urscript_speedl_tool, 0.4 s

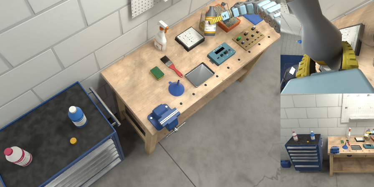R 494 1279 1231, -90 42 -15, 21 70 69, 73. Base. Camera 1396, -1 89 45, 100 1 0

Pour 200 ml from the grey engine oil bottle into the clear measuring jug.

speedl(in_tool([-0.039, -0.096, 0.099, -0.05, 0.02, -0.73]), a=5)
rq_move(78)
set_base([0.000, 0.000, 0.000])
